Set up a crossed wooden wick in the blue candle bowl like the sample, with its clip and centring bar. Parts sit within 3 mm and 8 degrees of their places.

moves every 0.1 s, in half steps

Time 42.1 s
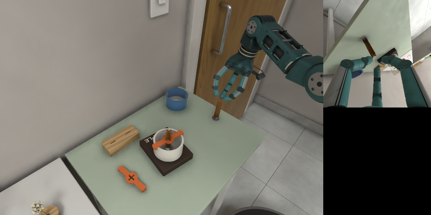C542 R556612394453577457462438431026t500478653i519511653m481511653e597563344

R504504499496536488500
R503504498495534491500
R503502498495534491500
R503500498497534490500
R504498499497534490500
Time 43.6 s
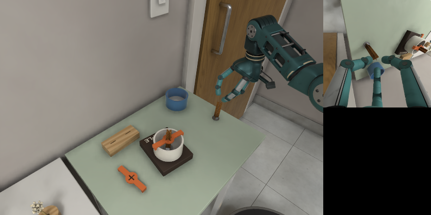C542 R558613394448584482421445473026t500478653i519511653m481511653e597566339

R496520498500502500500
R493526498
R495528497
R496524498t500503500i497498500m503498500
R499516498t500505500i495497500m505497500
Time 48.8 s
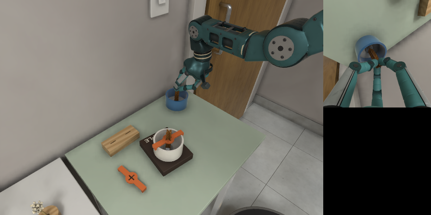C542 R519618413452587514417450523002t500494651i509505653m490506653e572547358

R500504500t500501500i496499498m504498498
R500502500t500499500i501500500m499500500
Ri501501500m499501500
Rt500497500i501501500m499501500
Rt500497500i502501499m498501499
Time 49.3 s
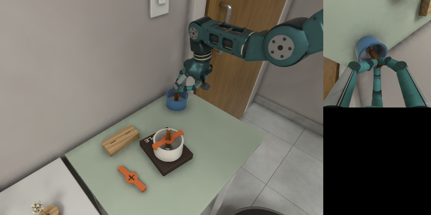C542 R519618413452587514417450524007t500492651i512507653m488507654e572547358

Rt500493500i504503499m495503499
Rt500488501i509505499m491505499
Ri506504500m494504500
Rm497502500
hold
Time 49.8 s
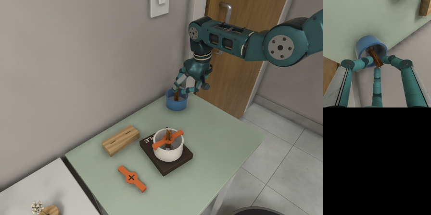C542 R519618413452587514417450524026t500480652i519511652m481511652e572547358

R500494500t500499500
R500484500
R502472499
R500462497
R495460491502494499500
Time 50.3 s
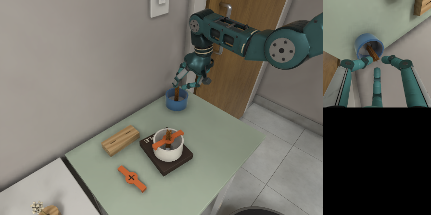C542 R519612412452587514416450523026t500479652i519511652m481511652e573548357

R492462483503488498500
R487474474503480495500
R483486465505474493500
R479496458506470495500
R477500452508466494500
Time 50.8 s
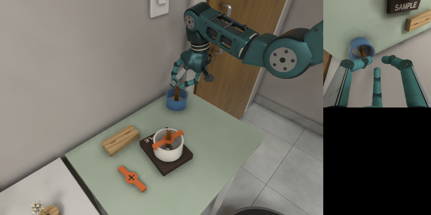C542 R515607404454588508411454502026t500479652i519511652m481511652e571551352

R477500452508464494500
R477502452507464492500t500497500i502501500m497501500
R478500453507466492500t500491500i507504500m493504500
R476498453508466494500t500487500i511506500m489506500
R477500452508466494500
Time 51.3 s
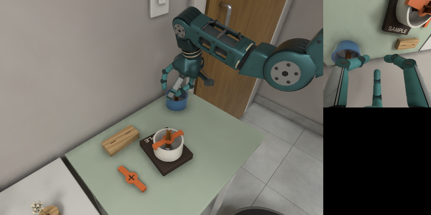C542 R509607390459591500413461469045t500468652i526515652m474515652e569553344

R477500452508466491500
R477498452508464491500
R477498452508464494500
R477498452508466494500
R477498452507466492500
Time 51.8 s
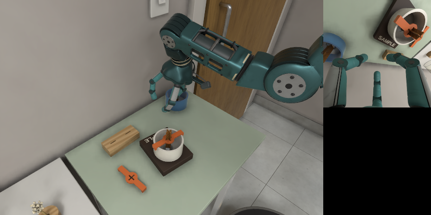C542 R503607377467594494426470440052t500465652i530517652m470517652e566555337

R477498452507466492500
R476500453508466494500
R477500455508466494500
R477498452507464492500
R477498452507464492500
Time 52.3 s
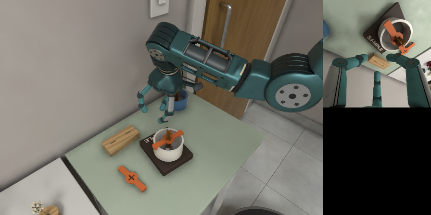C542 R497606364476597491448479417052t500465652i530517652m470517652e563555330

R477498452508466494500
R477498452508466494500
R476500450508466494500
R476500450507466492500
R477498452507466492500
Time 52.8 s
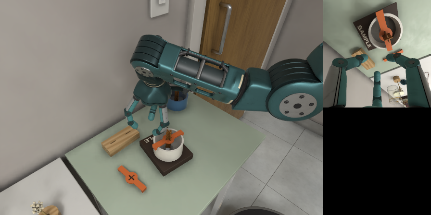C542 R491606351486599492476488404052t500465652i530517652m470517652e559554324

R477498452508464494500
R477500452508464494500
R479504451507466492500
R477508452507466492500
R476514450506466495500
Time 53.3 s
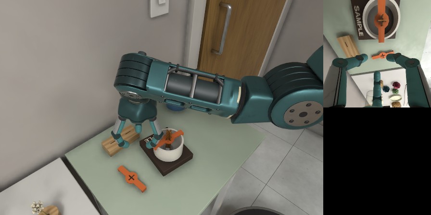C542 R485607338495600496508496400052t500465652i530517652m470517652e555552317

R477518452506466495500
R479518458506470495500
R483516462506474495500
R489512473505480496500
R492506483502488499500
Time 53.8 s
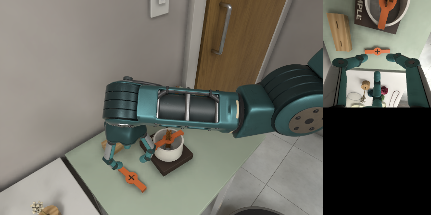C542 R481612329500600500531500405052t500465652i530517652m470517652e552550311

R497502492
R499500498500498500500
hold
R500500500
R500502500
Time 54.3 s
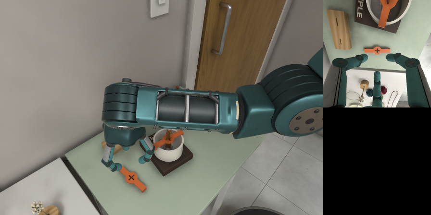C542 R480612328500600500533500406052t500465652i530517652m470517652e552550311

R500510500e500510500
R500526500e500526500
R501542502e500540500
R500550500e500542500
R500550500e500542500
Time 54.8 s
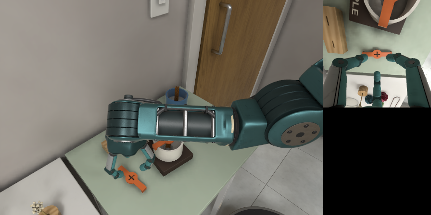C542 R480621328500600500533500406052t500465652i530517652m470517652e552557311

R500544500e500540500
R500540500e500540500
R500532500e500540500
R500516500e500532500
hold
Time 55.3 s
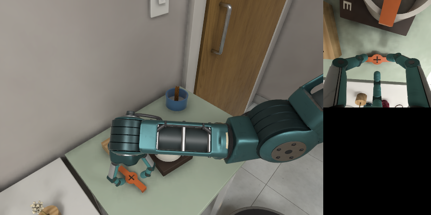C542 R480629328500600500533500406052t500465652i530517652m470517652e552567311

hold
hold
hold
R500506500
R500512500
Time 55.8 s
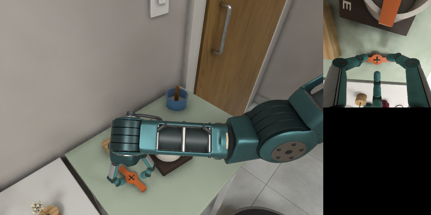C542 R480630328500600500533500406052t500465652i530517652m470517652e552567311

R500518500
R500520500
R500522500
R500518500t500502500i498499500m502499500
R500512500t500508500i493496500m507496500
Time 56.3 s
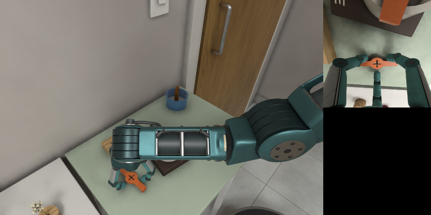C542 R480635328500600500533500406050t500467652i529517652m471517652e551567311

R501508502t500511500i490494500m510494500
Rt500511500i489494500m511494500
R500502500t500501500i497499499m503499499
Rt500504498i494496497m508495496
Rt500508495i488493493m515491492
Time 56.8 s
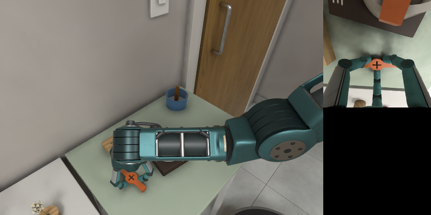C542 R480636328500600500533500406034t500475652i521512652m477513653e551567311

Rt500511495i485491492m517490492
Ri487492493
hold
Ri489494495m517490492
Rt500505499i494497498m512493495
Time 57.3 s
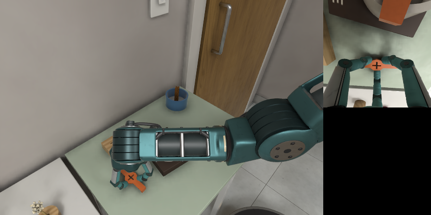C542 R480636328500600500533500406030t500477651i518511650m477513652e551567311

R500498500
R500494500t500505498
R501486502
R502472503
R503458508500502500500
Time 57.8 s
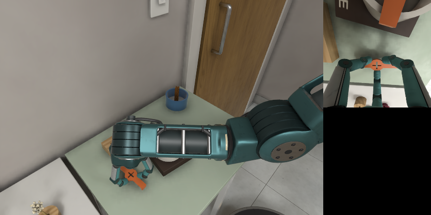C542 R481633328500600500533500406031t500477651i519511651m477513652e552568311

R506440513
R510424523500502500500
R515414532500504503500t500506498i492496497m513492494
R518410542500506503500t500507497i491495496m514491493
R522418551501506502500t500508496i489494494m516490492
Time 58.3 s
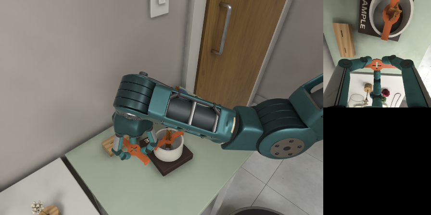C542 R484610336498600500529501404031t500477651i519511651m477513652e554569314

R527432560501506502500t500509496i489494494
R531456572501508504500m517490492
R536478581499510506500
R541498590499510506500t500507498i492496497m514491493
R543512596502512506500t500505498i494498498m512492494
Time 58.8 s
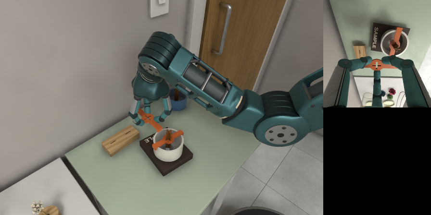C542 R494602358493600501521502402031t500477651i519511651m477513652e559572323

R544518601502512506500i494498498m512492494
R545518599502512506500t500505498m512492495
R544516601501512507500i494497497
R544518598501512507500
R544516598502512506500
